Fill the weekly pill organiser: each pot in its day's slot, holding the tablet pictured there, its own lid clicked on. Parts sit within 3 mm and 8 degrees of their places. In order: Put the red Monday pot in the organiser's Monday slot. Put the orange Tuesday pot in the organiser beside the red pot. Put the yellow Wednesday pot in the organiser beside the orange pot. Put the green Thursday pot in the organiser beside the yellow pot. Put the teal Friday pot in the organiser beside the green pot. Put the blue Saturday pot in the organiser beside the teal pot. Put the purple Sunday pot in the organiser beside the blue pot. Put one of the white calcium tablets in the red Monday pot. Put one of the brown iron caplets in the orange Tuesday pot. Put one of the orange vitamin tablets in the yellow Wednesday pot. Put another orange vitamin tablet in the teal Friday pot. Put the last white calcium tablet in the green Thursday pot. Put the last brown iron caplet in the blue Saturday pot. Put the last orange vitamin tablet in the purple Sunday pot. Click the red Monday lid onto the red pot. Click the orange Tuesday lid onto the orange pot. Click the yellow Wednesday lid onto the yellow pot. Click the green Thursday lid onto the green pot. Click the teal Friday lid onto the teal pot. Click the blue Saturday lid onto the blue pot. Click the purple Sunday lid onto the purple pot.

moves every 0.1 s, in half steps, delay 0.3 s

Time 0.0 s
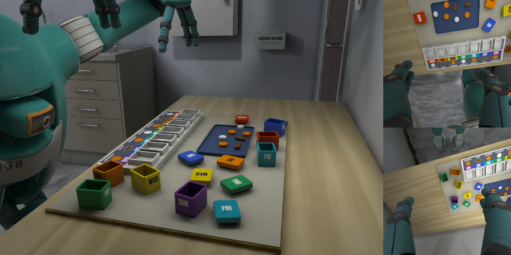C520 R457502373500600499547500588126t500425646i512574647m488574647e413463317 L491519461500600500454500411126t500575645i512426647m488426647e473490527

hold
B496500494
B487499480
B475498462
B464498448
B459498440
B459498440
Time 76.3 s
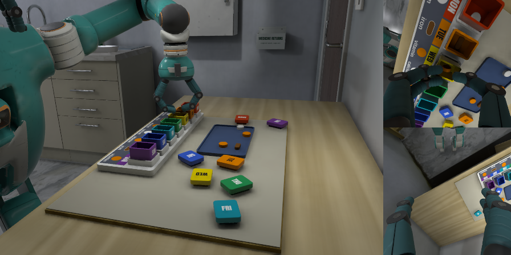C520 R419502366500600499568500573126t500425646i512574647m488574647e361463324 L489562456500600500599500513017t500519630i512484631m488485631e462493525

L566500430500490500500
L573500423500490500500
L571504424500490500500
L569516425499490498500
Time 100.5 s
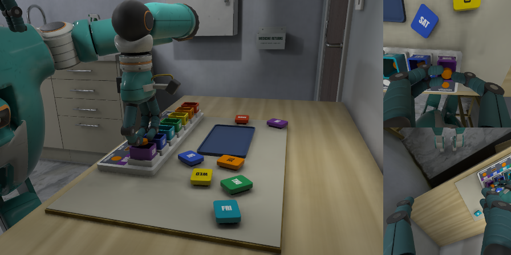C520 R419502366500600499568500573126t500425646i512574647m488574647e361462324 L473562403500600500472500404012t500515629i512486630m488487631e493506475

L500494500t500504500i500496500m500496500
L501488502499502498500t500509500i500491500m500490500e499488502
L508482519499508498500t500515501i500485500m500484500e494484521
L517478537500518500500e490484543
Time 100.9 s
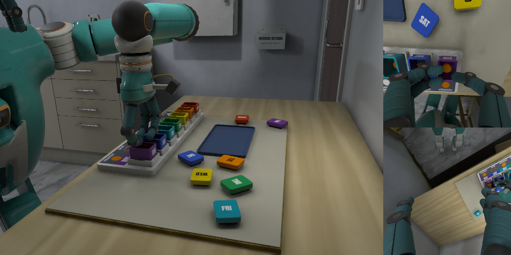C520 R419502366500600499568500573126t500425646i512574647m488574647e361462324 L473562403500600500472500404014t500517629i512485630m488485631e493506475

L531482562501532502500e482484570
L540490582500542500500e470478593
L543496593500546500500
L545498593500548500500
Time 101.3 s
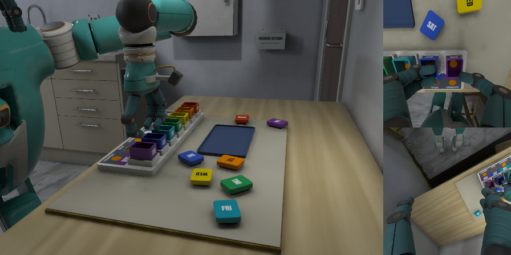C520 R419502366500600499568500573126t500425646i512574647m488574647e361462324 L475558408500600500463500407042t500530630i512471630m488471631e492503479

L544502591500548500500t500500499
L544502591500548500500
L544500591502548499500
L545500593502548499500
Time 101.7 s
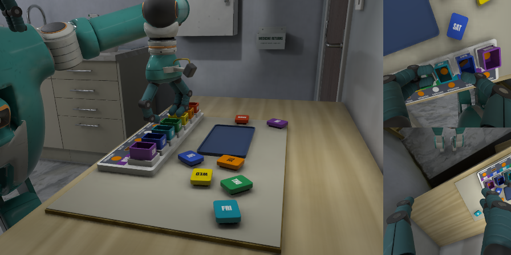C520 R419502367500600499568500573126t500425646i512574647m488574647e361462324 L485558428500600499434499425046t500532630i512469630m488469631e484499500

L545500593500548500500
L544500591500548500500
L544500591499548498500e449486539
L544502591499548498500
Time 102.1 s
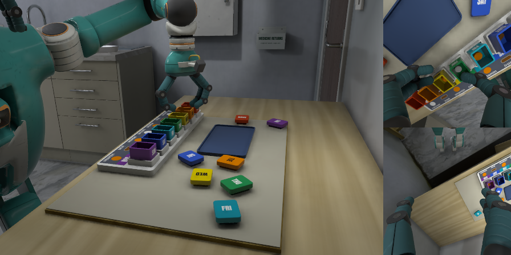C520 R419502366500600499568500573126t500425646i512574647m488574647e361462324 L495558448500600500412500452046t500532629i512469630m488469631e471493516

L544502591499548498500
L545500593502550499500
L545500593502550499500
L543500587500546500500
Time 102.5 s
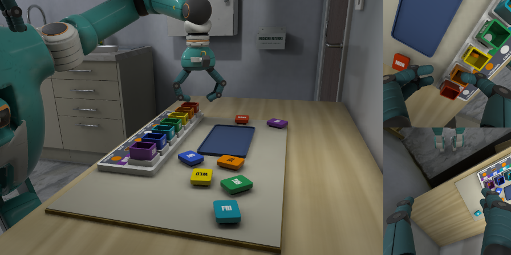C520 R419502366500600499568500573126t500425646i512574647m488574647e361462324 L504558468500600499401500485046t500532629i512469630m488469631e460489525

L534500569500538500500
L523500549501526498500e494506506
L512500526501514498500
hold
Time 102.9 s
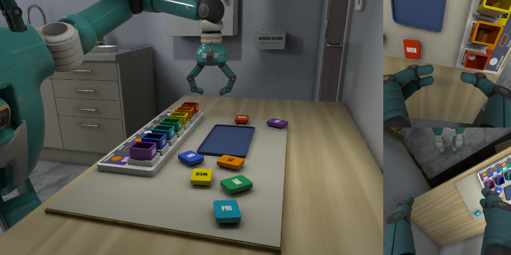C520 R419502366500600499568500573126t500425646i512574647m488574647e361462324 L514557487500600499402500519046t500532629i512469630m488469631e454487528

hold
hold
hold
Lt500500501
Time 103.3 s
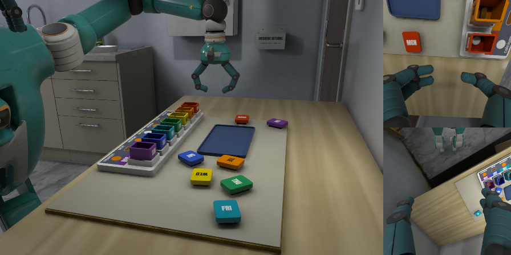C520 R419502366500600499568500573126t500425646i512574647m488574647e361462324 L516557492500600500404500528046t500532629i512469630m488469631e452488529

Lt500505506i500495506m500495505
Lt500517514i500481514m500482513
Lt500532516i500467516m500467515
Lt500532511i500464510m500464510
Lt500523503
Lt500514499
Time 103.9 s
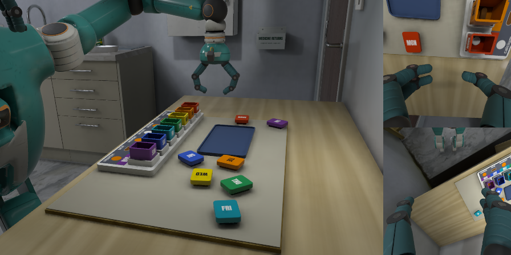C520 R419502366500600499568500573126t500425646i512574647m488574647e361462324 L516557491500600500404500528058t500538636i512463637m488463637e452488529

Li500496500m500497500
Lm500499500
L499500498t500496500i500504500m500504500
L498500486t500494500i500511500m500511500
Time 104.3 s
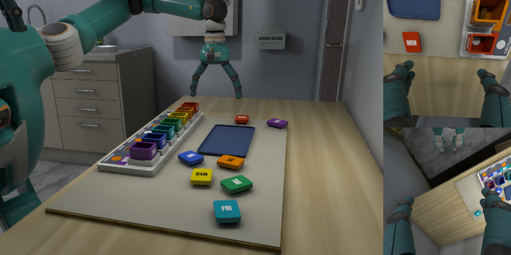C520 R419502366500600499568500573126t500425646i512574647m488574647e361462324 L516558491500600500404500528126t500573646i512427647m488427647e452488529

L496500472t500494500i500502500m500501500
L493502458t500495501i500502501m500502501
L491504450t500497500i500503500m500503500
L492506454i500504500m500504500
L493506462t500498499i500502499
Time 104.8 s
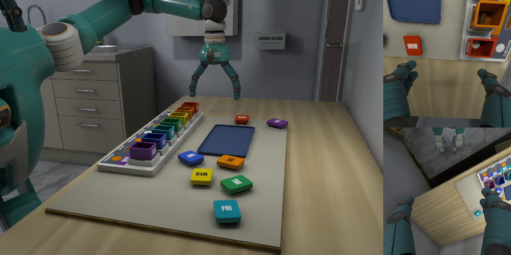C520 R419502366500600499568500573126t500425646i512574647m488574647e361462324 L515558488500600500404500528118t500569646i512434647m488434647e453488529

L495516478m500499499
L499528490t500498501i500501500m500501500
L499538498t500499500i500502500m500502500
L501538502t500498500
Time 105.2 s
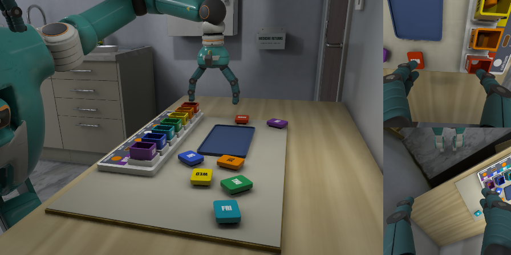C520 R419502366500600499568500573126t500425646i512574647m488574647e361462324 L514559479500600500404500528113t500566646i512435647m488435647e457489527

L501524502t500500499
L500508500t500498500i500501500m500501500
L500506500500500500500t500493502i500504501m500504501
Lt500489502i500506501m500507501
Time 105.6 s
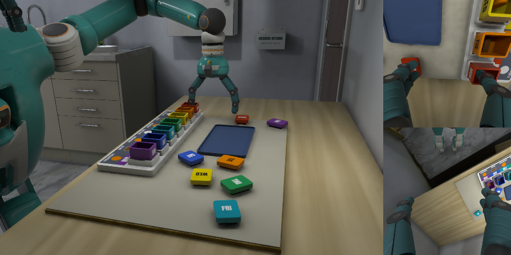C520 R419502366500600499568500573126t500425646i512574647m488574647e361462324 L513566478500600500404500528110t500564646i512437647m488436647e459489526

Lt500499500i500499499m500500499
L502504506
L501504510i500496499m500496499
L500500508
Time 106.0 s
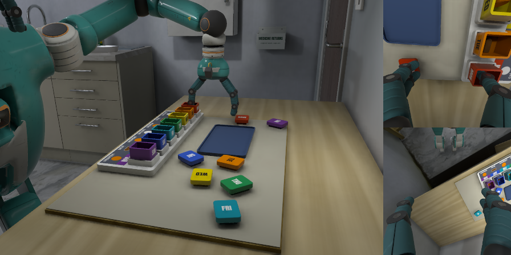C520 R419502366500600499568500573126t500425646i512574647m488574647e361462324 L513566478499600500404499528107t500563646i512440648m488440648e460489525

L499492502t500500501
L498478501
L496466501
L494466500
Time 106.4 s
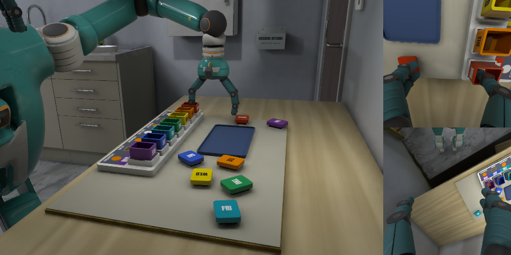C520 R419502366500600499568500573126t500425646i512574647m488574647e361463324 L513566479499600500404499528110t500565645i512437647m488438647e459489525

L493472498t500499500e494504506
L498484499
L500494500
hold
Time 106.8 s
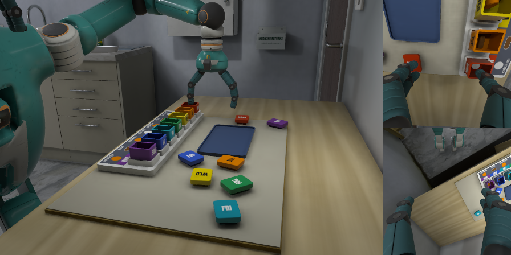C520 R419502366500600499568500573126t500425646i512574647m488574647e361462324 L512561479500600500404500528111t500565646i512437647m488437647e457488527

hold
L495496485
L491492469
L487494450
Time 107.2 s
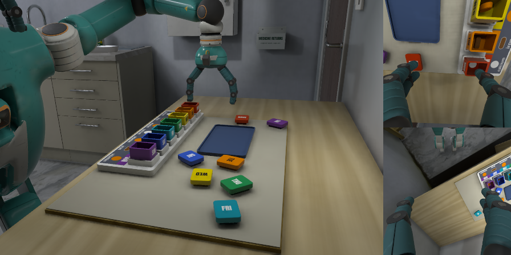C520 R419502366500600499568500573126t500425646i512574647m488574647e361463324 L512558479500600500404500528110t500564646i512437647m488437647e456489527

L484500440
L486504448
L490508466
L495506483
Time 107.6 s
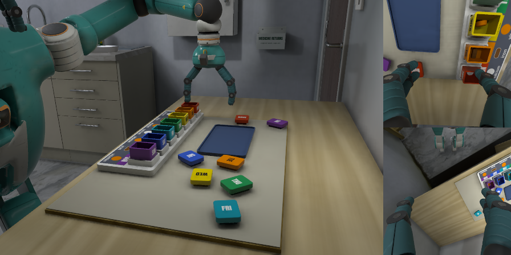C520 R419502366500600499568500573126t500425646i512574647m488574647e361462324 L510557471500600500404500528110t500564646i512437647m488437647e459489526

hold
hold
hold
L497498489
